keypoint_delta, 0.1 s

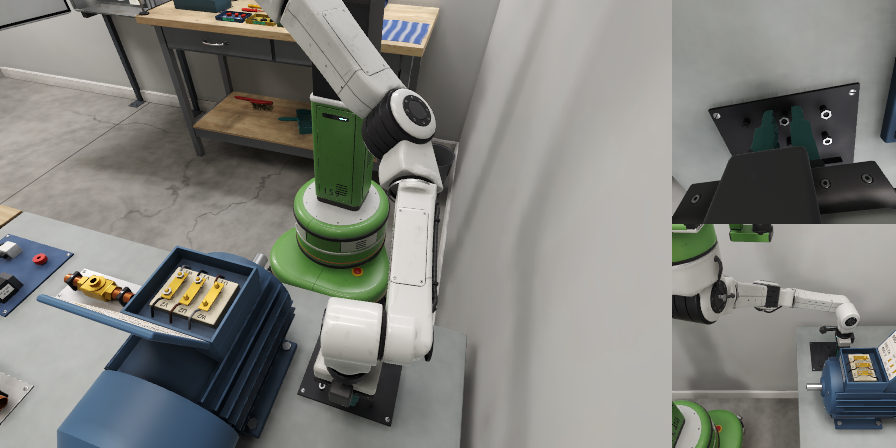R 20 636 217, 0 100 0, -95 0 31, 18. Base. Camera 664, 0 71 70, 100 0 0

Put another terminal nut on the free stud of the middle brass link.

R500500500483500506517500495 B500500500
